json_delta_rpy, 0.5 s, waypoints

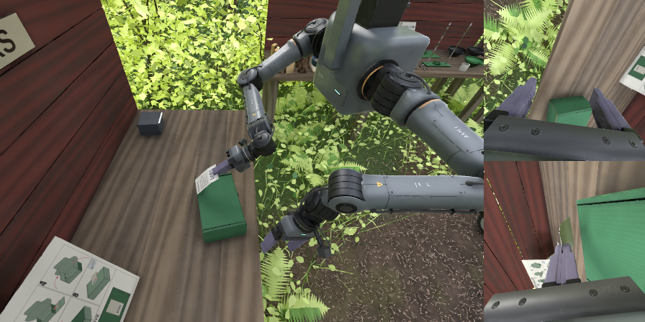R 552 128 180, 87 0 -50, -50 0 -87, 0. L 423 460 183, 43 1 -90, 90 1 43, 88. Base. Camera 612 731 855, -18 -68 -72, -97 23 2

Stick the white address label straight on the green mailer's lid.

{"right": {"position": {"x": -21.9, "y": 63.6, "z": -0.9}, "rotation": {"roll": 0.0, "pitch": 0.0, "yaw": 1.0}, "grip": 0.03}, "left": {"position": {"x": -1.0, "y": -0.3, "z": -0.2}, "rotation": {"roll": -0.1, "pitch": 0.0, "yaw": 0.0}}}
